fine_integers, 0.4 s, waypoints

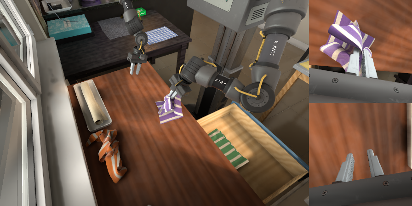R 466 -202 912, 38 12 -92, 93 -3 38, 29. L 396 107 940, 25 -30 -92, 1 -95 31, 7. Camera 783 602 1606, -32 -57 -76, -86 51 -1
46592,-20172,91179,20645,20500,5396,2898,39605,10730,93978,28056,703,3594,744

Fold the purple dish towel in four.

46652,-20185,91228,20646,20494,5401,2950,38188,13343,94763,27947,692,3539,414
